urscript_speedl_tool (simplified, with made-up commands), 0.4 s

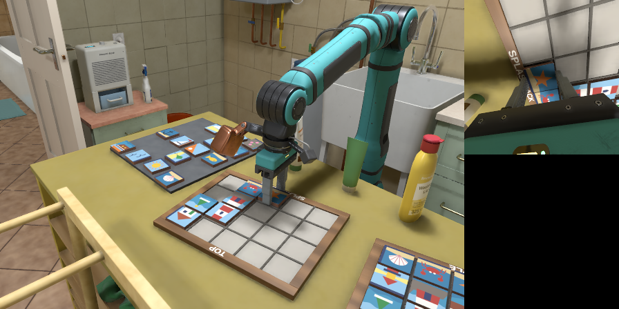R 103 478 708, 0 100 1, -58 1 -81, 54. Camera 507, 0 47 88, 100 -1 0

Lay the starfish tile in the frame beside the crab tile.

speedl(in_tool([-0.001, -0.001, 0.003, 0.00, 0.00, 0.00]), a=5)
rq_move(148)
